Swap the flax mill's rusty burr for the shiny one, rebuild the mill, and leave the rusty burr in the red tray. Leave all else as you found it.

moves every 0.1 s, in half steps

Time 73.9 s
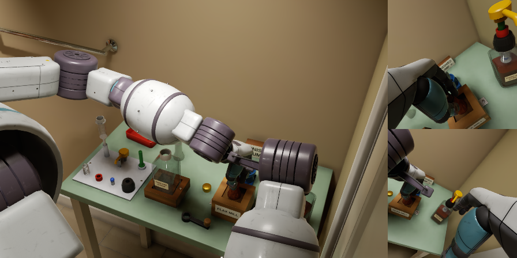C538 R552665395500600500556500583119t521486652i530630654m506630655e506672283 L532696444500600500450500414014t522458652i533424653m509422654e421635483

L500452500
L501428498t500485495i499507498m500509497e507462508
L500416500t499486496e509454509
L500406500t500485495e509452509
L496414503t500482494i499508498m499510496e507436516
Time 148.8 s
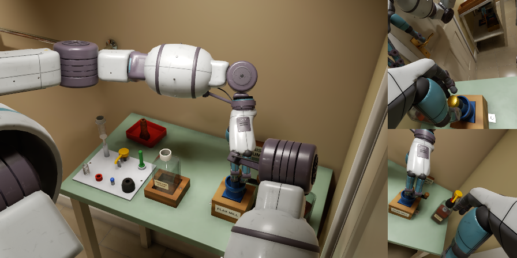C538 R552665395500600500556500583119t521486652i530630654m506630655e506672283 L532686445500600500488500599033t522469653i533415654m509415655e423627484

L498502499500454500500i500500501
L497500501500424500500e430498557
L497498501498416499500e429476562
L497496501498426499500
L499500497498434499500
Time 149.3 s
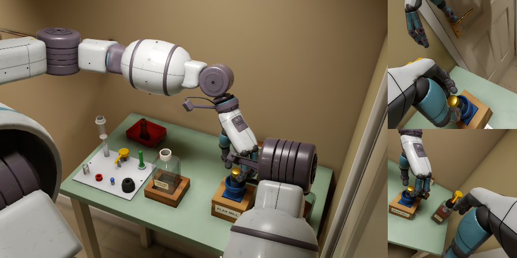C538 R552665395500600500556500583119t521486652i530630654m506630655e506672283 L531686445499600500431499572033t522469653i533415655m509415654e410624496

L500502496499434497500
L499500497499436497500e468490521
L499500497501436498500e474534506
L498500499500436500500e478574490
L499502497500434500500e488574484
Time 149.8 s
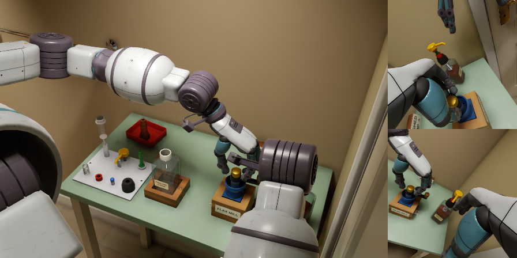C538 R552665395500600500556500583119t521486652i530630654m506630655e506672283 L531686444499600499402499520033t522469653i533415655m509415654e402629499

L503498499503428499500
L502500496503420499500
L502500496503414499500
L502502496504404502500
L503502495504398502500i500503499m500501500e571526438
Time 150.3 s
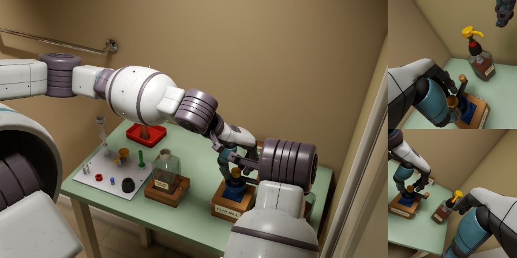C538 R552665395500600500556500583119t521486652i530630654m506630655e506672283 L532686444500600498418499443033t522469653i533415655m509415654e408640491

L505500496504406502500t499496500i500507499m500504500e572512439
L504500497504424502500t499493501i500510500m500508501e566482454
L501500498504454502500t500490500i500509500m500510500e547466478
L498498499504480502500t501495498i500500499m500503498e526468494
L496502498t502486494i499503497m500507495
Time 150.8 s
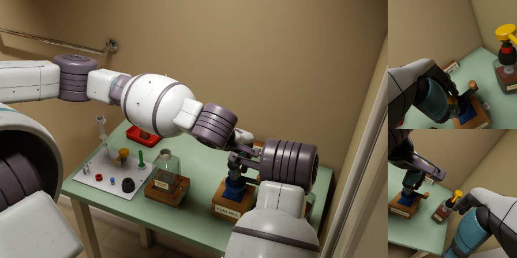C538 R552665395500600500556500583119t521486652i530630654m506630655e506672283 L532686444501600499453500411020t522461652i533423654m509419655e421637482

Lt503475490i498509496m499513493
Lt502473489i498513495m499515493
Lt501473490i498515495m499518493
L497498501502502501500t501473490i498515495m499519493
L497498501500516500500
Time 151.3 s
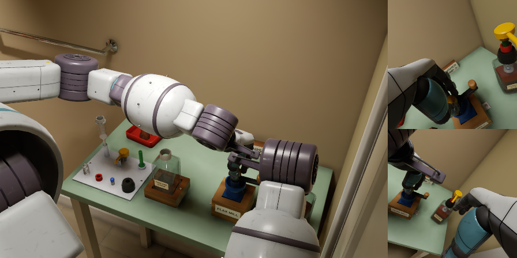C538 R552665395500600500556500583119t521486652i530630654m506630655e506672283 L532686444500600500451500413016t523458651i533425653m509419654e421636482

L495498502500532500500t501472489
L495498502500538500500e469484531
L496498503500538500500
L496498503500540500500
L496498503497540501500
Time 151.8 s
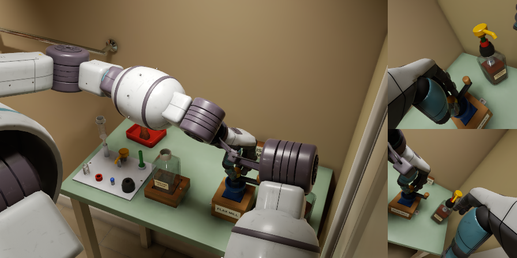C538 R552665395500600500556500583119t521486652i530630654m506630655e506672283 L532686443500600501424501435016t523458652i533425653m508420654e414633489

L497498505497538501500
L497498505498538499500e471486527
L497498505498540499500
L497498505498540499500
L497498505500538500500t500472489
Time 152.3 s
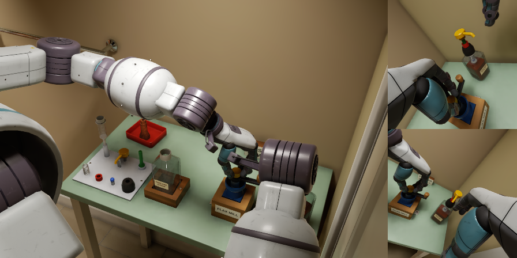C538 R552665395500600500556500583119t521486652i530630654m506630655e506672283 L532686444500600500406500466016t523458652i533425653m508420654e407631495

L499498506500538500500
L499498506498540499500e480482516
L499498506498540499500
L501498507498538499500
L501498507498538499500
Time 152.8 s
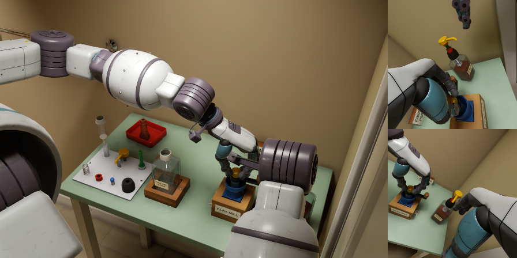C538 R552665395500600500556500583119t521486652i530630654m506630655e506672283 L531686444500600500400500502016t523459652i533425653m508420654e403627499

L501498507500540500500t499471489i498512496m500517493
L502498505500540500500
L502498505498538499500
L502498505498538499500e504490502
L503498506498540499500
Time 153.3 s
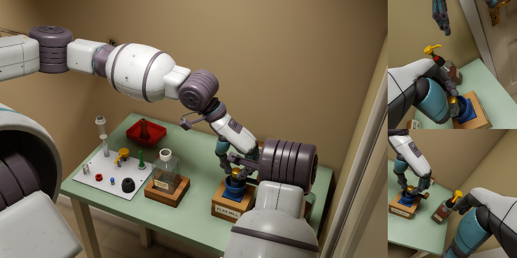C538 R552665395500600500556500583119t521486652i530630654m506630655e506672283 L531686444500600500407500538016t522459652i533426653m510420655e402624500

L503498506500540500500
L503498506500538500500
L504498505500538500500
L504498505498540499500
L504498505498540499500
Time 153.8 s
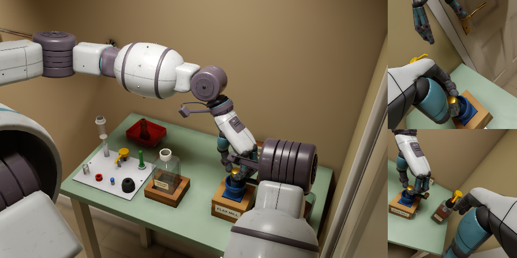C538 R552665395500600500556500583119t521486652i530630654m506630655e506672283 L531686445500600500427500569016t522459652i533426653m510420655e405627498

L504498505500540500500t499471488
L505498503500540500500
L505498503500538500500e532500479
L505498503500538500500
L505498503500540500500
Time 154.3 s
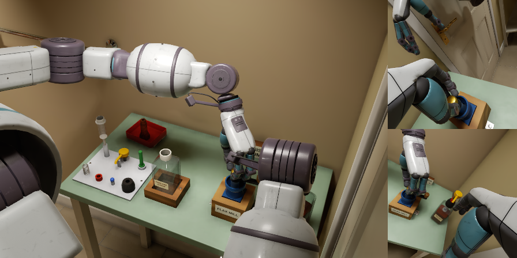C538 R552665395500600500556500583119t521486652i530630654m506630655e506672283 L531686445500600500456500590016t524459652i533425653m509420655e412629492

L506498501500540500500
L506498501500540500500t496471488
L504498500500538500500
L503498499499526502500t492472488i498514495m499515493e529488481
hold
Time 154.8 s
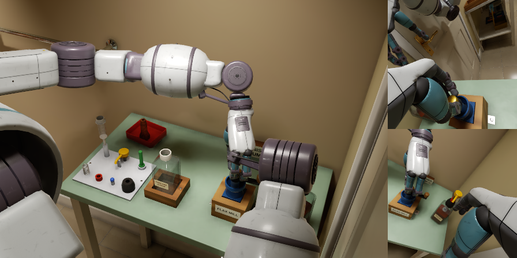C538 R552665395500600500556500583119t521486652i530630654m506630655e506672283 L531686445500600500483500599015t528459652i533424654m508422654e421628486

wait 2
Lt493479492i498510496m500511495
Lt497493498i499503499m500504499
Lt500501500i500499500m500499500
hold
Lt499500500i500499500m500499500
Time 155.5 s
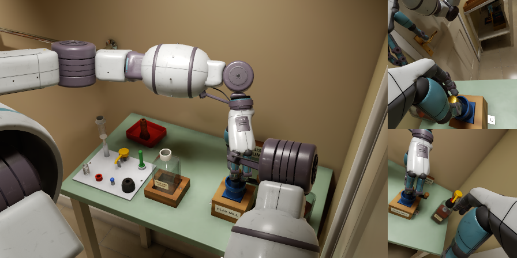C538 R552665395500600500556500583119t521486652i530630654m506630655e506672283 L531686445500600500483500599019t529461652i534423654m507421654e421628486

Lt499500500m500499500
Lt499502500i500497500m500497500
Lt496506500i500494500m501494500
Lt494508501i500494501
Lt494506501m501497500
hold
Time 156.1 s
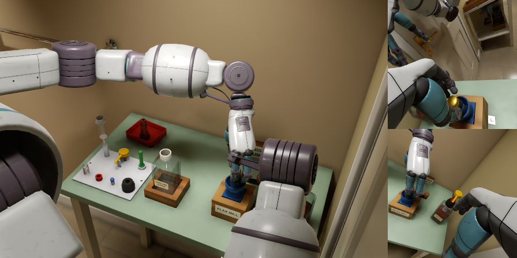C538 R552665395500600500556500583119t521486652i530630654m506630655e506672283 L531686445500600499484501599033t523469653i534416655m508415654e421628486

L500500500500496500500
L500500500500486500500t499500500
L500500500502460501500
L498500499502432501500e439494548
L497500501501420498500e432476556
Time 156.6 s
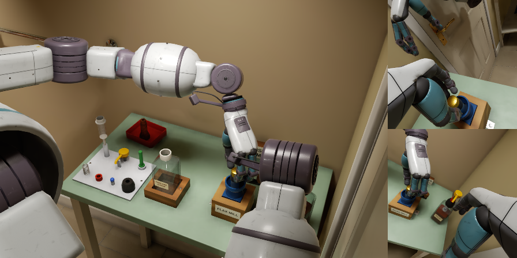C538 R552665395500600500556500583119t521486652i530630654m506630655e506672283 L532686445499600501449499586034t521469653i534416655m509415654e415628491

L497498501499426497500
L498498499499432497500e455468537
L499502497498434499500
L499498497499434497500e469510515
L500500496501434498500e471564498
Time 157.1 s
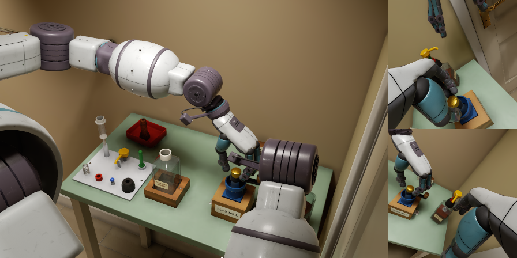C538 R552665395500600500556500583119t521486652i530630654m506630655e506672283 L531686445499600500408500539034t521469653i534416655m509415654e404622500

L499502497501432498500e481586485
L500500500501430498500
L501498498502424501500
L502498496502420501500
L505500496503412499500
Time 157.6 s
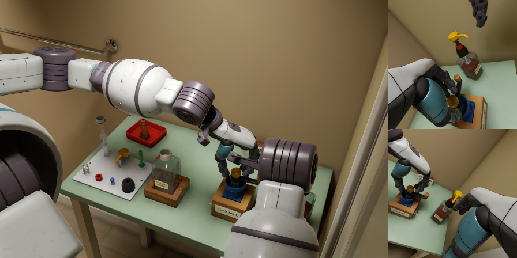C538 R552665395500600500556500583119t521486652i530630654m506630655e506672283 L531686444500600498405499470034t521469653i534416655m509415654e404637495

L504502497504400502500
L504500497504398502500t500497500i500503500m500502500e573528433
L502500496504414502500t500493500i500507500m500506500e569508442
L502500496505436503500t500490500i500506500m500509500e558476466
L500500500504464502500t500495500i500506500m500505500e539464487
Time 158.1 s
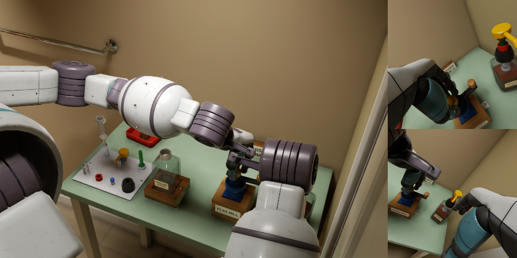C538 R552665395500600500556500583119t521486652i530630654m506630655e506672283 L532686444501600499451499413022t521462653i534422655m509419655e419641482

Lt500496500i500506500m500500499
L498500499502498501500t501492498i499505499m500506498e507486499
Lt502479493i498509496m500512495
L498500499t503469488i497515494m499518493
Lt503469488
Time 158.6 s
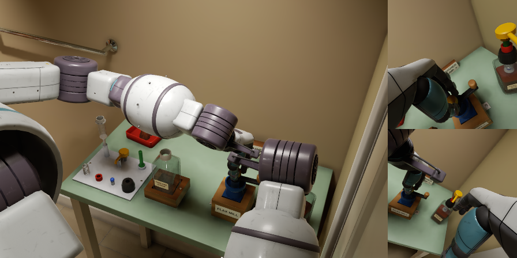C538 R552665395500600500556500583119t521486652i530630654m506630655e506672283 L532686444501600500453500412017t522459653i533424654m509419655e421638482

Lt503469487i498516494m499518492
hold
L497498501500510500500t503471488
L497498501500526500500t502471488i497514495m499518493
L497498501500538500500
L497498501500540500500t500472489m499517493
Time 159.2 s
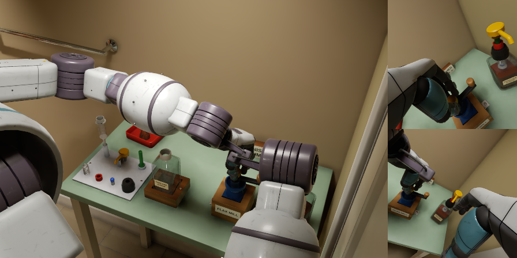C538 R552665395500600500556500583119t521486652i530630654m506630655e506672283 L532686444500600500439500421016t524459653i534424654m508421654e417636485

L499498502498540499500e470484529
L499498502498540499500t498473489m500515494
L499498502498540499500
L500498500500540500500t494474490m501512495
L501498498500532500500
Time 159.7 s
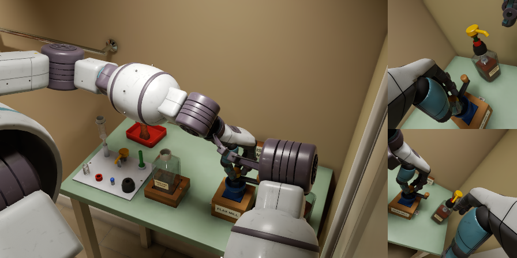C538 R552665395500600500556500583119t521486652i530630654m506630655e506672283 L531686444500600501415500447014t530458652i534423654m508424654e410633492

L501498498498522499500t490475490m501510496
L501500498500496500500t488475490i498515495
Lt488475490i498514495
hold
hold
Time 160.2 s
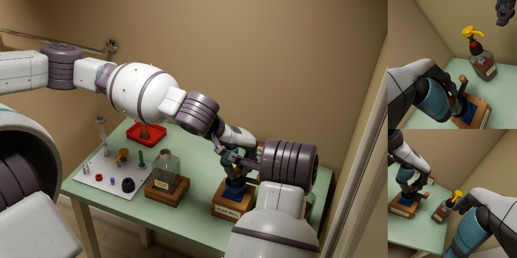C538 R552665395500600500556500583119t521486652i530630654m506630655e506672283 L532686444500600501414500450014t528458653i533425654m508422654e410633492

Lt489475490i498512496m500513495
hold
Lt487476490m500512495
L499500502500494500500
L498500504500480500500
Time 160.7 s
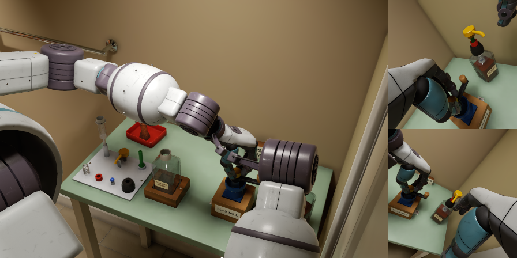C538 R552665395500600500556500583119t521486652i530630654m506630655e506672283 L532686444500600501416501446015t527458653i533425654m508422655e410634492

L498500504500474500500t494486495i499507498m500508497
L498500504500484500500t500497500i500501500m500502500
Lt502500500i500499500m500501500
Lt502500500i500499500
Lt500500499i500499499m500500499
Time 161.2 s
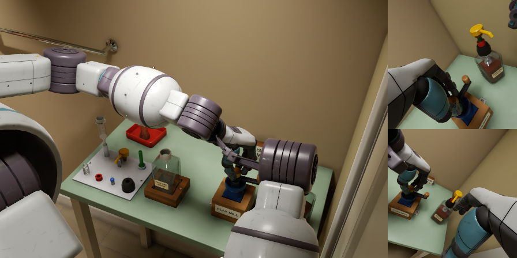C538 R552665395500600500556500583119t521486652i530630654m506630655e506672283 L532686444500600501421501438019t529461653i534423655m508420655e412635490

Li499499499m500499499
Lt499503500i499496500m500496500
Lt496509500i499491500m500492500
Lt494512500i500489500m500491500
Lt495508500i500493500m500496500
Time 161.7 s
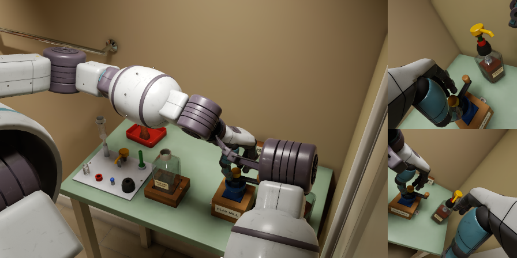C538 R552665395500600500556500583119t521486652i530630654m506630655e506672283 L531686445500600501422501438038t524470653i533413654m509412654e412635490

Lt497503500
Li500501500
L501494498e504488502
L500476500i501501501
L497452501t499504501i500496501m501496500
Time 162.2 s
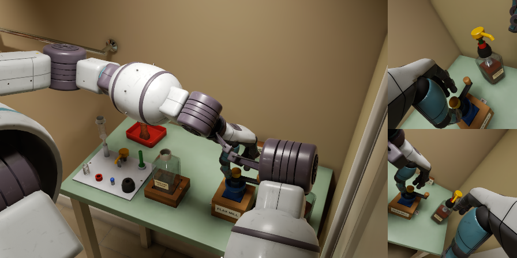C538 R552665395500600500556500583119t521486652i530630654m506630655e506672283 L532683444500600501421501438039t522472653i534412655m509412655e412633491

L491430500t499507500i500493500m501493500
L475422495t499510500i500490500m500490500e498462517
L449434493t500511500i500489500m500489500e479468525
L435454489t500512500i500489500m500489500e469482526
L445470492t500512500i500489500m500489500
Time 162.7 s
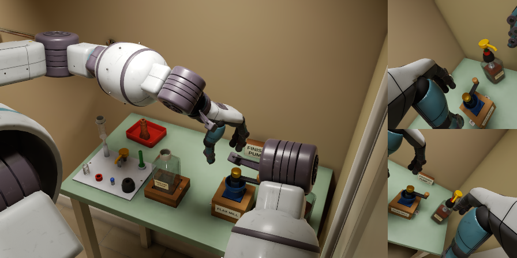C538 R552665395500600500556500583119t521486652i530630654m506630655e506672283 L520666443501600501421501438070t521487653i533397655m509397655e408626496

L464484494t500512500i500489500m500489500
L483494498t500511500i500489500m500489500
Lt500511500i500489500m500489500
Lt500511500i500489500m500489500
Lt500511500i500490500m500489500
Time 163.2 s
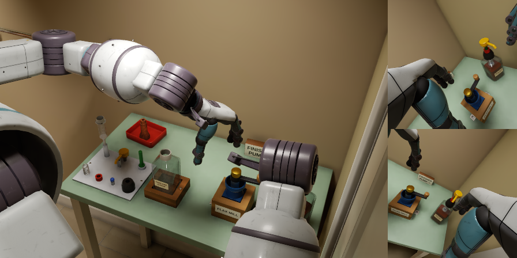C538 R552665395500600500556500583119t521486652i530630654m506630655e506672283 L517665442500600501421501438106t521505653i534379655m509379655e406625498

L500500500t500510499i500493500m500489500
Lt500507498i500495499
Li500496499
hold
hold
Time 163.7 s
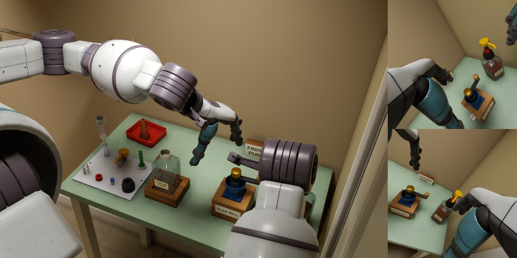C538 R552665395500600500556500583119t521486652i530630654m506630655e506672283 L517665442500600501421501438119t521514651i534371654m509370655e406625498

hold
hold
hold
hold
hold
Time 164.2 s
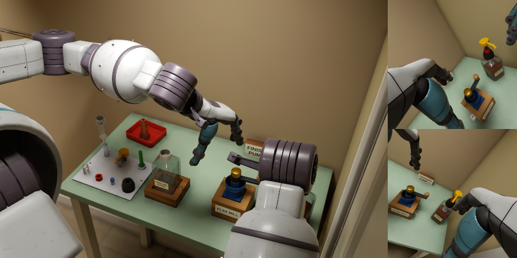C538 R552665395500600500556500583119t521486652i530630654m506630655e506672283 L517665442500600501421501438119t521514651i534371654m509370655e406625498

hold
hold
hold
hold
hold
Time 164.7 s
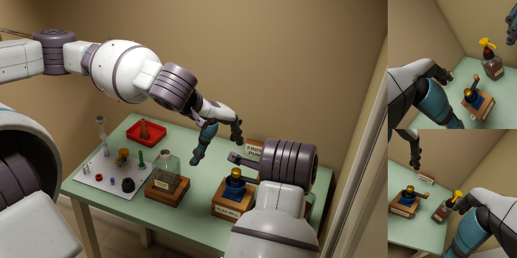C538 R552665395500600500556500583119t521486652i530630654m506630655e506672283 L517665442500600501421501438119t521514651i534371654m509370655e406625498

done
